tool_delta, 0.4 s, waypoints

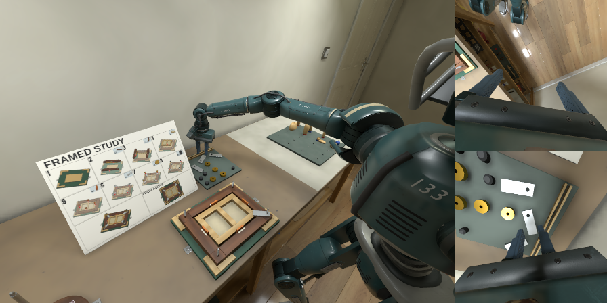R -86 574 812, 1 100 1, -96 1 27, 28. L 134 375 10, 0 100 0, 3 0 -100, 110. Base. Camera 1432, 4 57 82, 100 -6 0

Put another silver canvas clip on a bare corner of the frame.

R499500535499500499500 L500500500 B500500500
